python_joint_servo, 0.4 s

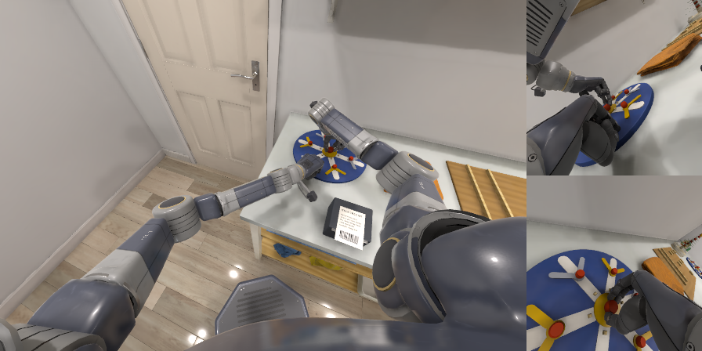R joints 40 70 -77 56 30 -96 101, 591 -426 36, 1 1 -100, 3 -100 -1, 19, tips 14 28 124, 23 61 125, 6 63 125, -10 42 56, -22 42 51. L joints -18 55 -76 53 16 -12 40, 490 -324 20, 25 -48 -84, -39 74 -54, 0, tips 21 -44 80, 17 -51 125, 6 -43 74, -10 -40 66, -22 -38 60. Torso joints 581. Base. Head -12 53. Camera 106 -17 584, 59 -12 -80, -21 -98 0
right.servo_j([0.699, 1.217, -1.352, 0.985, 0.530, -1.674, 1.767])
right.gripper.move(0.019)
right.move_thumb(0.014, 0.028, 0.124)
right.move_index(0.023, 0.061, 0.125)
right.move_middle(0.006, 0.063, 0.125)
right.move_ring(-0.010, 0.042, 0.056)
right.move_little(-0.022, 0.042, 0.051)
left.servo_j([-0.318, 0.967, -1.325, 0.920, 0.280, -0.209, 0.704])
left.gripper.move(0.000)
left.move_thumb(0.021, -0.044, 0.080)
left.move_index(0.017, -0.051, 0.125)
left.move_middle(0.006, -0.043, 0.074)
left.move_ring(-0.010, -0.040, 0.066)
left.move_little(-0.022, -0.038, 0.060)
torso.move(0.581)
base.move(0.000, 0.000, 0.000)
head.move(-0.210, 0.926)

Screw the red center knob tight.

right.servo_j([0.514, 1.255, -1.237, 0.666, 0.541, -1.803, 2.002])
right.gripper.move(0.004)
right.move_thumb(0.017, 0.043, 0.120)
right.move_index(0.022, 0.057, 0.124)
right.move_middle(0.006, 0.057, 0.122)
right.move_ring(-0.011, 0.042, 0.057)
right.move_little(-0.021, 0.041, 0.052)
left.servo_j([-0.322, 0.967, -1.327, 0.915, 0.281, -0.211, 0.704])
left.move_index(0.017, -0.053, 0.125)
left.move_ring(-0.010, -0.041, 0.066)
